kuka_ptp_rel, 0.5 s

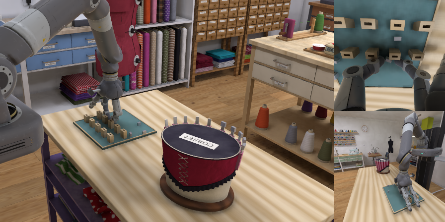R joints -16 61 18 81 -36 48 -54, 620 297 812, 0 1 -100, 11 99 1, 24, tips 0 -24 176, 30 125 157, 0 23 179, -30 125 157. Torso joints 820. Base. Camera -201 -898 1520, 63 65 -42, 73 -68 4

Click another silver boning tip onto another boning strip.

GRIP(0.0)
SET_thumb({thumb_x 0.0, thumb_y 2.1, thumb_z 0.2})
SET_middle({middle_x 0.0, middle_y -2.1, middle_z -0.2})
